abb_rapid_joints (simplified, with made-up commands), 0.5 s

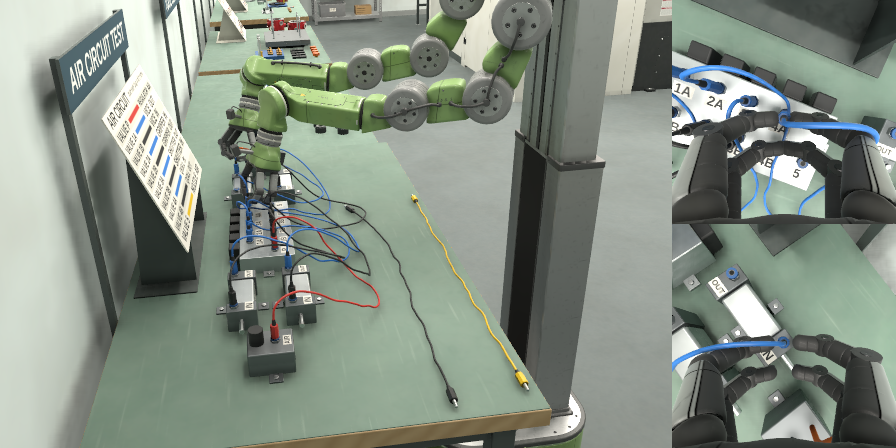R joints 16 27 39 29 55 -101 50, 684 -269 79, 28 34 -90, 81 -58 4, 16, tips 18 -16 131, 18 16 131, -18 16 131, -18 -16 130. L joints -24 19 49 28 17 -99 165, 645 6 73, 31 12 -94, 35 -94 0, 7, tips 18 11 131, 18 -12 130, -18 -5 131, -18 5 131. Torso joints 766. Base. Camera 611 1466 709, -10 -89 -44, -99 13 -4
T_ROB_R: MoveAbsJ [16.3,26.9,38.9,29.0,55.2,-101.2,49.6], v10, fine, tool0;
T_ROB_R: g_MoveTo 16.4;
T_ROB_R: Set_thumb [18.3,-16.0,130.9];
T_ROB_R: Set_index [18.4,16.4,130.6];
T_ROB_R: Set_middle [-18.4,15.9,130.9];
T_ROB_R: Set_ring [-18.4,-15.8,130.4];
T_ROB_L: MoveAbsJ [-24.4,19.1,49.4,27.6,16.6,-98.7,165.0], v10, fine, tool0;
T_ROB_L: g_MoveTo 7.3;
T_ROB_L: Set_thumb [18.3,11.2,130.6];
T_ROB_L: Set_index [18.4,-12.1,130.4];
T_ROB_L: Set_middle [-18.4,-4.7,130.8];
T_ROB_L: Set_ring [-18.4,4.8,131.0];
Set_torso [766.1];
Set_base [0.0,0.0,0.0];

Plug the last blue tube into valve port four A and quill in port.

T_ROB_R: g_MoveTo 16.2;
T_ROB_R: Set_thumb [18.2,-16.4,130.1];
T_ROB_R: Set_index [18.4,17.0,131.0];
T_ROB_R: Set_middle [-18.4,15.7,131.1];
T_ROB_R: Set_ring [-18.4,-16.5,130.7];
T_ROB_L: MoveAbsJ [-25.7,20.1,48.6,26.8,16.1,-98.4,166.3], v30, fine, tool0;
T_ROB_L: g_MoveTo 0.0;
T_ROB_L: Set_thumb [18.4,-6.8,117.1];
T_ROB_L: Set_index [18.4,16.0,109.4];
T_ROB_L: Set_middle [-18.4,23.2,106.0];
T_ROB_L: Set_ring [-18.4,-24.0,106.9];
Set_base [-0.1,0.1,0.0];
